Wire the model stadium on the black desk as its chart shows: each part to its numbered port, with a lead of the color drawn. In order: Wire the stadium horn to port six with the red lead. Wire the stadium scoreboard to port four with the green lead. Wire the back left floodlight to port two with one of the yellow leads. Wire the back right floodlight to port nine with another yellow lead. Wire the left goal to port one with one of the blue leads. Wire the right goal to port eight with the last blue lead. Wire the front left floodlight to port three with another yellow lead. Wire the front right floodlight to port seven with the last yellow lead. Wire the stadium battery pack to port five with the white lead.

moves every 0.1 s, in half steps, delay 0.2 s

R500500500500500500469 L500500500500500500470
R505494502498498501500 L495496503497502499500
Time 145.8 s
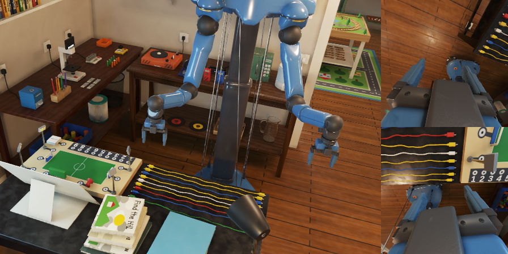C533 R478782628500600500401500512094e518739695 L678769588500600500401500512094e657730663

R514488501497494504460 L488492507494504497460
R530478501495490507460 L475486516489510492460
R546466504492484514460 L462478526485514490463
R556456506489480517465 L451472532482518487500
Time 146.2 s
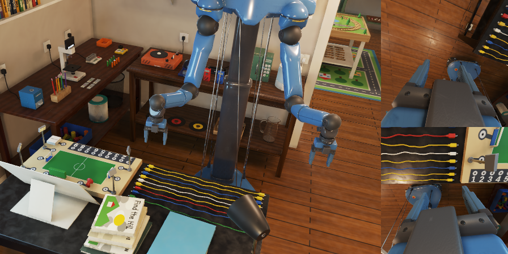C533 R481779628497600498400497508070e521740697 L675767590503600495401504516057e655733667

R561454507488478516500 L444468535481522486500
R563454506488478516500 L441466537482522485500
R562454505489478517500 L438466537485522485500
R563454502489478517500 L438468537485522485500
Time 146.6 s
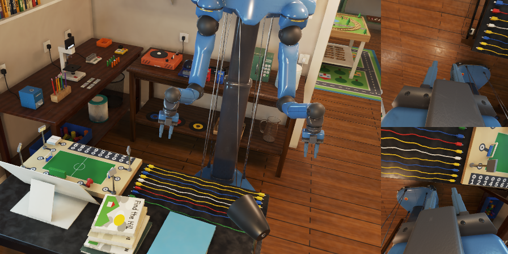C533 R494769630485598487401484493035e529743706 L663760597512597480406517529035e648740680

R563454502488478516500 L438468537486524487500
R561454503488478516500 L438468537488524486500
R562454505489478517500 L440466536488522486500
R562454505489478517500 L440466536488522486500
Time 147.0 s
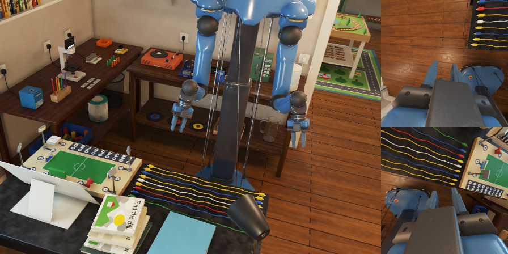C533 R508759630476594475407470479035e534745712 L649753605518593467415531543035e643743691

R562454505490478515500 L440468536488522486500
R561454503490476515500 L438468537490522485500
R561456503489476517500 L438466537490522485500
R561456503489478517500 L441468535489520488500
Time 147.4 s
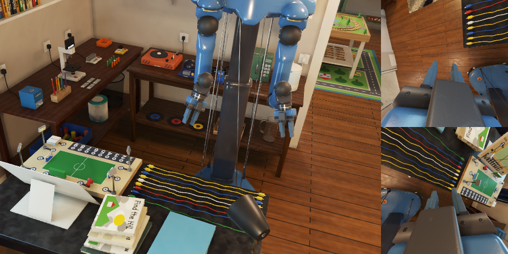C533 R522748631469588463417456466035e537745717 L636746613521587455428545552035e640745700

R558456502488480516500 L443470534487520489500
R548464503491484512500 L453474526490518490500
R533476502495488507500 L467482518493512492500
R518488499497492504500 L482490510495506496500
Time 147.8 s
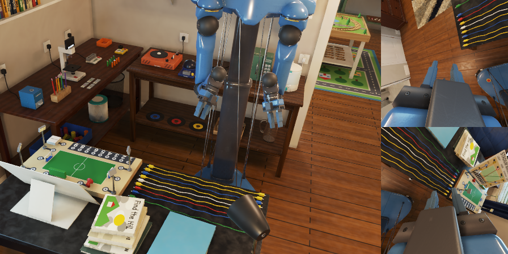C533 R534739632465580451428444459035e539745719 L623739621522580444441556558035e640745705

R506496499
hold
hold
hold
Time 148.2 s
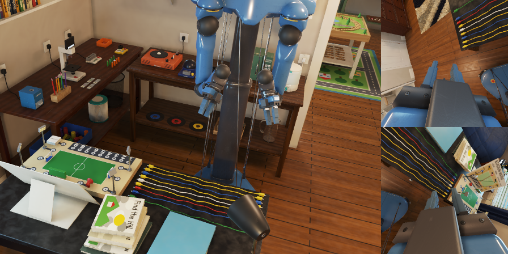C533 R536738632465579449431442457035e539745718 L621738622522579442443558558035e640745706

E510500
E535500
E563501
E579501
E573501
